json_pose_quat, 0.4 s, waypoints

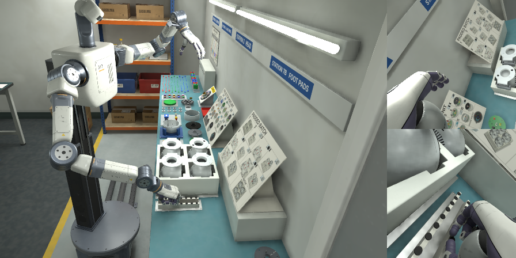R 558 -267 28, 5 3 -100, 87 49 6, 1, tips 17 34 106, 19 56 108, 7 44 70, -10 40 63, -21 40 57. L 470 343 572, 0 0 -100, -93 38 0, 96, tips 15 21 118, 21 -114 119, 4 -115 121, -13 -115 117, -28 -113 96. Base. Camera 858 -1173 929, -20 86 -47, 97 24 4
{"right": {"position": [0.558, -0.267, 0.028], "rotation": [0.014, 0.506, 0.862, 0.028], "gripper": 0.001, "thumb": [0.017, 0.034, 0.106], "index": [0.019, 0.056, 0.108], "middle": [0.007, 0.044, 0.070], "ring": [-0.010, 0.040, 0.063], "little": [-0.021, 0.040, 0.057]}, "left": {"position": [0.470, 0.343, 0.572], "rotation": [0.002, 0.559, -0.829, 0.001], "gripper": 0.096, "thumb": [0.015, 0.021, 0.118], "index": [0.021, -0.114, 0.119], "middle": [0.004, -0.115, 0.121], "ring": [-0.013, -0.115, 0.117], "little": [-0.028, -0.113, 0.096]}, "base": [0.000, 0.000, 0.000]}

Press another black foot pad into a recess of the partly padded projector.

{"right": {"position": [0.559, -0.260, 0.156], "gripper": 0.000, "thumb": [0.017, 0.036, 0.106], "index": [0.019, 0.056, 0.107], "middle": [0.007, 0.044, 0.071], "little": [-0.021, 0.040, 0.056]}, "left": {"index": [0.021, -0.115, 0.118], "middle": [0.004, -0.116, 0.120]}}
